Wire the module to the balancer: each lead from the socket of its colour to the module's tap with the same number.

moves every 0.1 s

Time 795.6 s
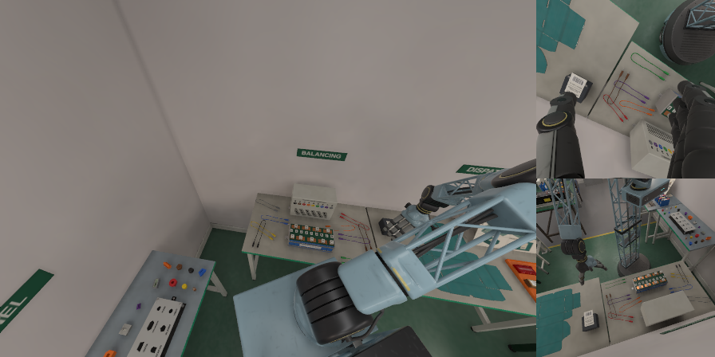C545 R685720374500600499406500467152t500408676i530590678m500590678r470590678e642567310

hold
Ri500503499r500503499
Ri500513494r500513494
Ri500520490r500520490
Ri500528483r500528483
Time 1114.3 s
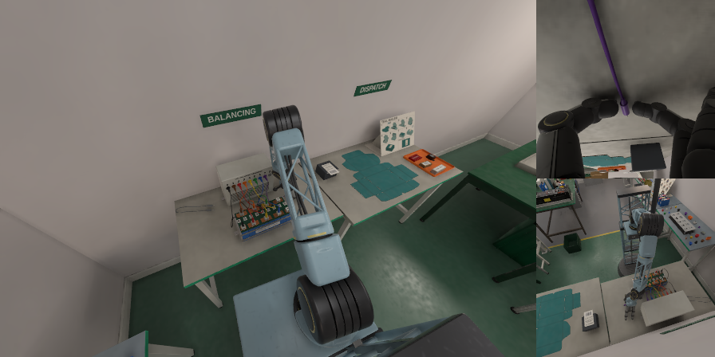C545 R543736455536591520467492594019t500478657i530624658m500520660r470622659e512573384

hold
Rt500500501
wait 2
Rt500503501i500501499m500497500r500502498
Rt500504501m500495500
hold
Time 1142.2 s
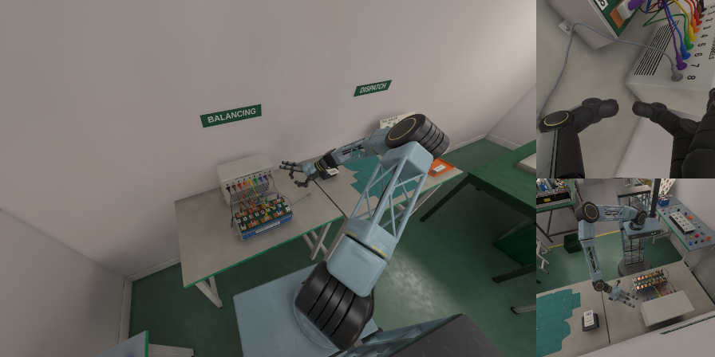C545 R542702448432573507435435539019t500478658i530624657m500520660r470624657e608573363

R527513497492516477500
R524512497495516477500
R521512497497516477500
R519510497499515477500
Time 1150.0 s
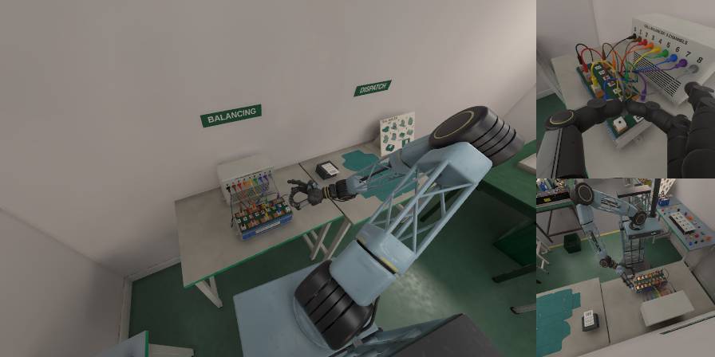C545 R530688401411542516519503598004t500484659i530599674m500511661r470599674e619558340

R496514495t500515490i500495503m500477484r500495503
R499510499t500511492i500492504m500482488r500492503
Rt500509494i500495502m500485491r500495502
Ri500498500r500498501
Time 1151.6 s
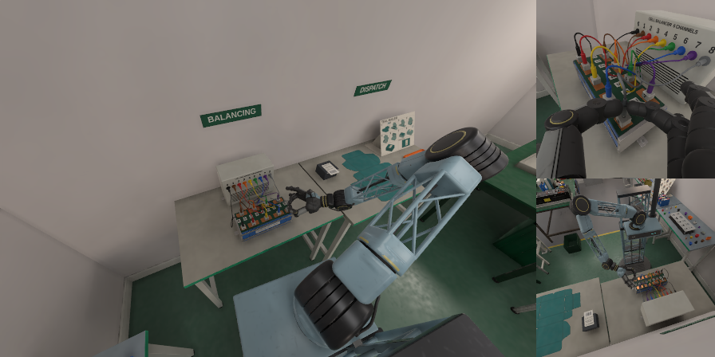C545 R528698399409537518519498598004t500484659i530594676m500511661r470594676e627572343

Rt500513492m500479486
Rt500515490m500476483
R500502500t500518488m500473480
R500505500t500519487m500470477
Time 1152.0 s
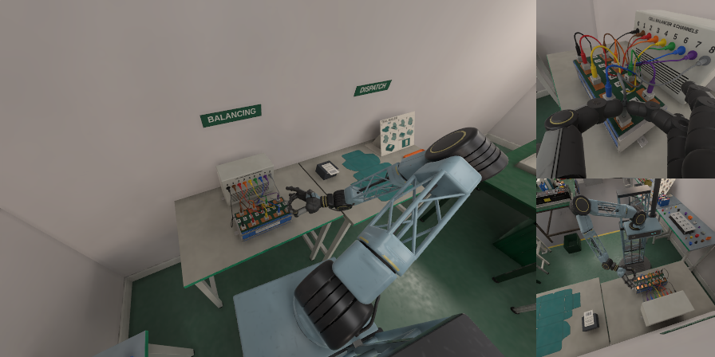C545 R529699399409537518519498598004t500484659i530595676m500512661r470594676e627572343

R500507500
R499508500
R499508500
R499510500
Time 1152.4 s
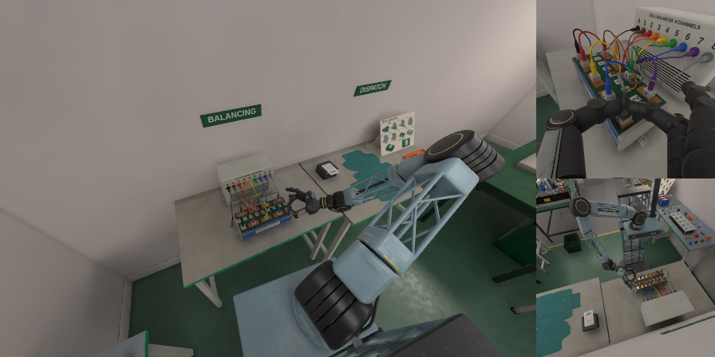C545 R528701399409537518519498598004t500484659i530595676m500512661r470594676e628574344

R499508500
hold
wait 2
R500500500
hold
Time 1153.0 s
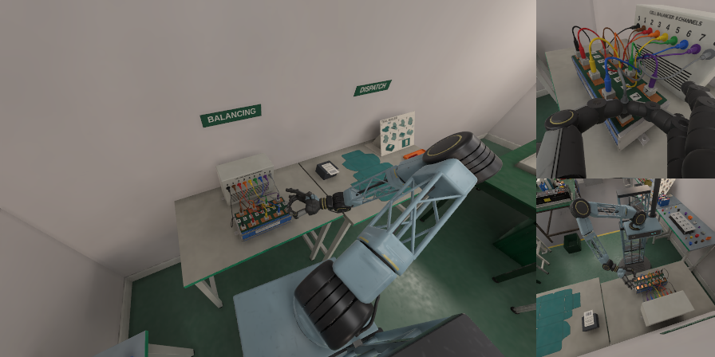C545 R529702399409537518519498598004t500484659i530595676m500511661r470594676e629576344

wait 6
Rm500472479
Rt500509494m500485491
R499500500t500499500m500499500
R498501500m500501500
Rt500499500
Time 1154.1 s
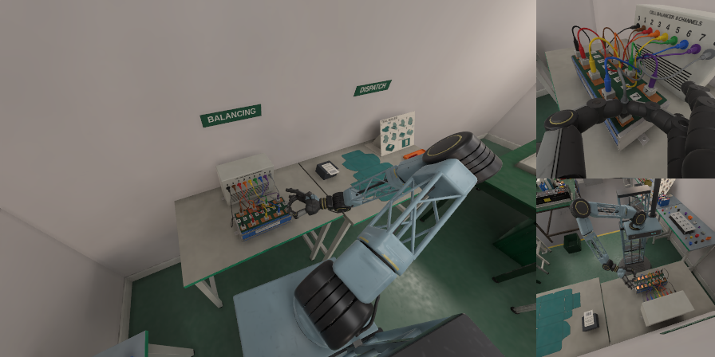C545 R528702399409537518519498598005t500484658i530595676m500512661r470594676e628576344

Rt500498500m500502500
Rt500497500m500502500
Rt500494500i500504498m500507500r500504498
Rt500492500i500515492m500511500r500516492
Rt500491500i500520489m500511500r500517491
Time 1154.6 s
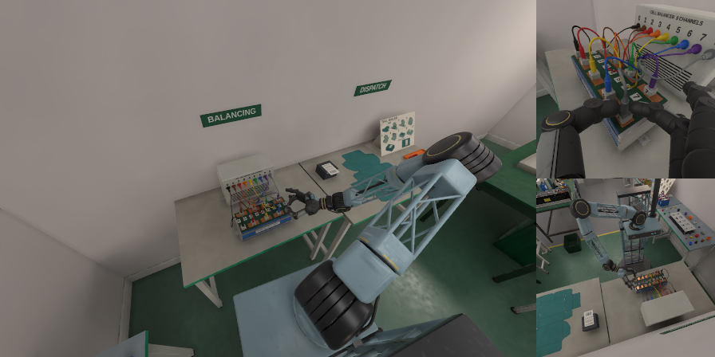C545 R528703399409537518519498598017t500479658i530599674m500518661r470600674e629576344

Rt500490501i500520488m500510500r500516490
Rt500489500i500515489m500510499r500514490
Rt500489501i500510492m500510500r500513490
Rt500488507m500511506
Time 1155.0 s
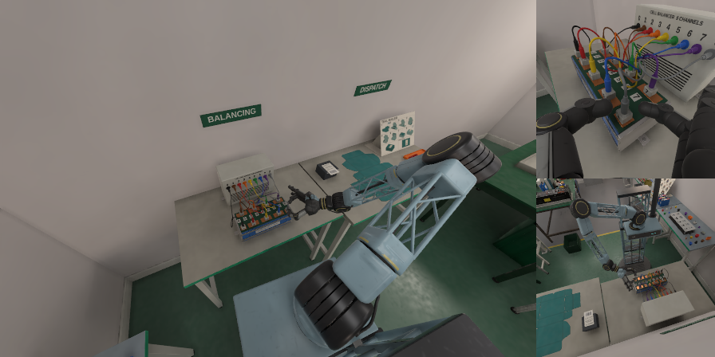C545 R528703399409537518519498598040t500467659i530620662m500531660r470620661e629576344

Rt500489511i500505496m500511511r500505496
Rt500489514i500503497m500507512
Rm500508510
Ri500503498r500501499
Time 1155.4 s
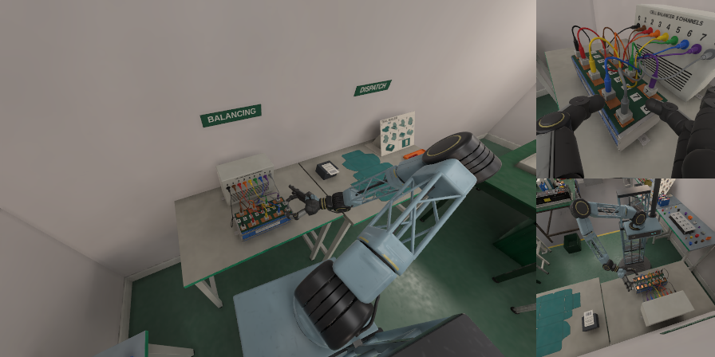C545 R528703399409537518519498598066t500454672i530622660m500543674r470623658e629576344

Ri500504496m500503503r500502498
Rt500501500i500502498
Ri500501499
Rt500501499
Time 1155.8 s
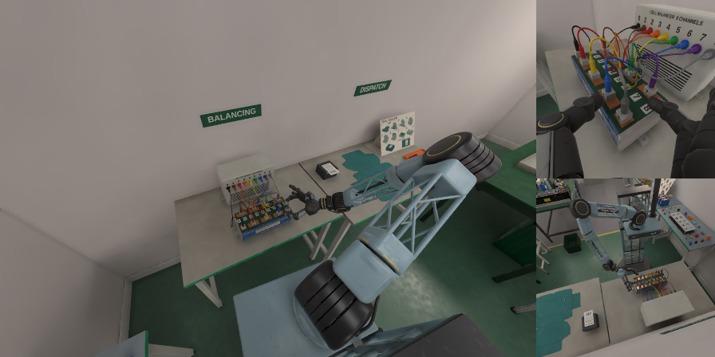C545 R528703399409537518519498598071t500452675i530625657m500546676r470623659e629576344

Rt500500499
R500499500t500499500
hold
hold
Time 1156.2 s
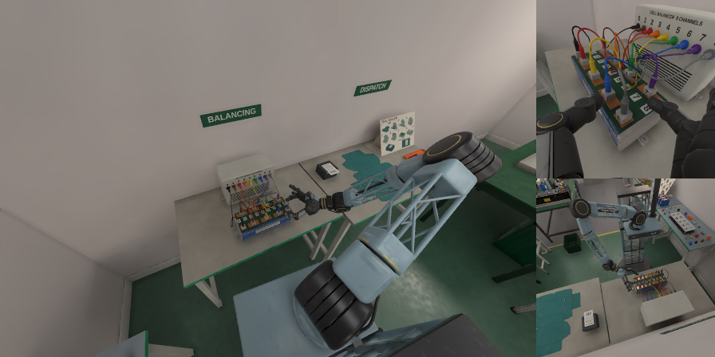C545 R528702399409537518519498598071t500452675i530625657m500546676r470623659e628576344

hold
R503498499500500499500
R508495498500500497500
R513490496499500492500
R515485493498500488500
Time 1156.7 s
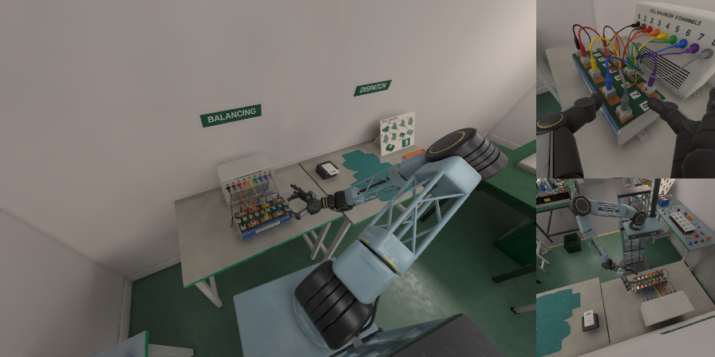C545 R531701398411542518519498598071t500452675i530625657m500546676r470623659e626571343

R513480492497499483500e466442486
R510478491497498480500e463440480
R507476491497498478500e460441477
R506475491498497479500e456444478
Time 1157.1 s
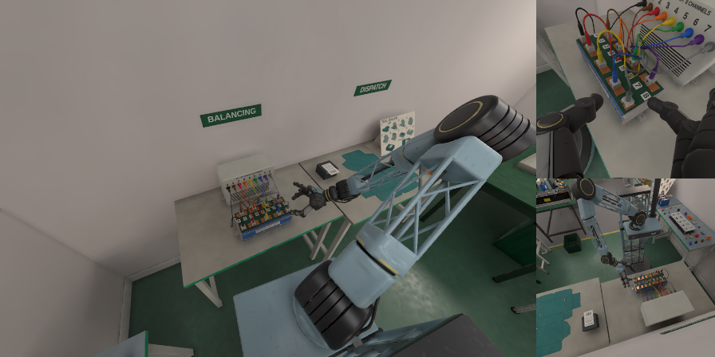C545 R536693395424564515517497598071t500452675i530625657m500546676r470623659e613548335

R505475491498497479500e449447480
R503476491497496480500e445451481
R502475491497496480500e442455480
R503474491498496481500e440458478
